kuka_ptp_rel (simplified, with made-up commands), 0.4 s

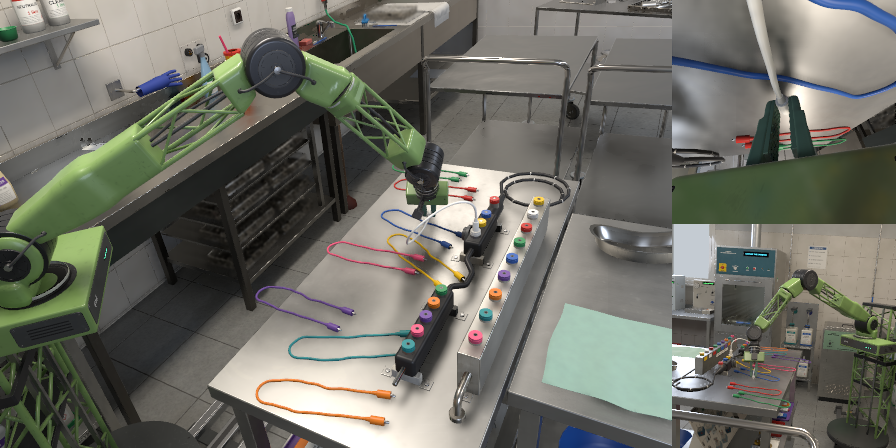R joints 0 61 78 44 35 -97, 1071 101 8, 21 40 -89, -89 46 0, 13. Torso joints 774. Base. Camera 565 -1116 829, 16 83 -53, 96 -26 -12

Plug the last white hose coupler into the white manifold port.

PTP_REL {A1 0.00, A2 -1.85, A3 -0.34, A4 -4.45, A5 0.51, A6 2.03}
GRIP(0.0)
